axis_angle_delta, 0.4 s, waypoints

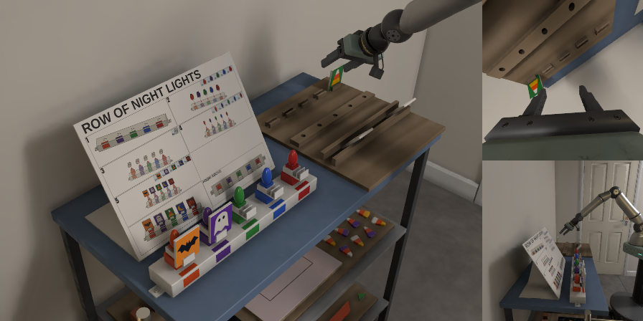R 658 -328 1009, 63 -32 -71, 72 59 37, 65. Base. Camera 493 1015 1703, 24 -76 -61, -95 -30 0

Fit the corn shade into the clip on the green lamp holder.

position: -0.5 -9.9 -3.5; rotation: -0.63 0.32 0.71 28.4; gripper: 6.4
base: 0.0 0.0 0.0
